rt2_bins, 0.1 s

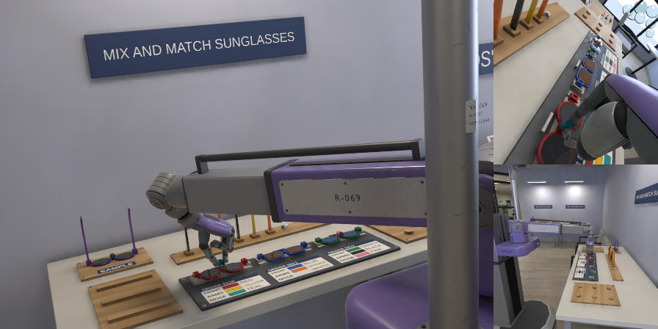R 658 217 41, 0 -1 -100, -1 -100 1, 0, tips 15 36 122, 16 60 122, 7 33 70, -8 29 64, -17 31 57. Base. Camera -443 560 534, 91 -36 -22, -39 -92 -10

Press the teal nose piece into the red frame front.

0 128 128 127 128 128 127 255 128 128 128 128 128 128 128 128 128 128 128 128 128 128 128 128 128 128
